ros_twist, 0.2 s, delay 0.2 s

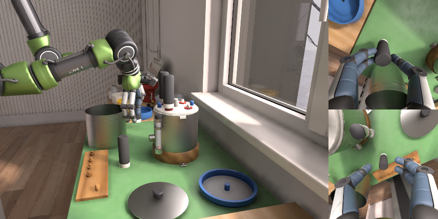R 498 -82 201, 1 0 -100, -41 -91 -1, 51, tips 0 -34 145, 12 34 146, -12 33 146. L 538 298 145, 1 0 -100, 51 -86 0, 30, tips 0 24 145, 12 -22 147, -12 -24 146. Base. Camera 450 -850 452, 18 94 -29, 98 -19 -1

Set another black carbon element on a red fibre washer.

right_twist: {linear: {x: -0.045, y: 0.025, z: -0.068}, angular: {x: 0.00, y: 0.00, z: 0.00}}
right_gripper: {position: 0.051}
right_thumb: {thumb_x: 0.000, thumb_y: 0.000, thumb_z: 0.000}
right_index: {index_x: 0.000, index_y: 0.000, index_z: 0.000}
right_middle: {middle_x: 0.000, middle_y: 0.000, middle_z: 0.000}
left_twist: {linear: {x: 0.151, y: -0.126, z: 0.134}, angular: {x: 0.00, y: 0.00, z: 0.00}}
left_gripper: {position: 0.015}
left_thumb: {thumb_x: 0.000, thumb_y: 0.000, thumb_z: 0.000}
left_index: {index_x: 0.000, index_y: 0.000, index_z: 0.000}
left_middle: {middle_x: 0.000, middle_y: 0.000, middle_z: 0.000}
cmd_vel: {linear: {x: 0.000, y: 0.000}, angular: {z: 0.00}}
